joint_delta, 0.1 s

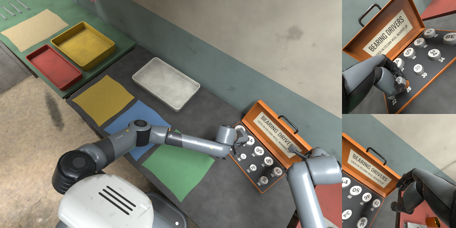R joints 20 81 -17 118 51 -77 62, 573 -395 233, 0 0 -100, 92 -39 1, 43, tips 16 17 123, 26 76 125, 6 76 124, -13 40 67. L joints 56 9 -67 75 29 -59 46, 592 -168 49, 0 0 -100, -84 54 0, 18, tips 16 -28 123, 25 -62 125, 6 -63 125, -14 -43 56. Torso joints 659. Base. Camera 133 -75 977, 40 26 -88, 54 -84 0

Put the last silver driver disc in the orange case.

R500500500500500500500501t500500500i500500500r500500500 L498499499503496498503486t503484496i499509497m500508497r500500500 B500500500
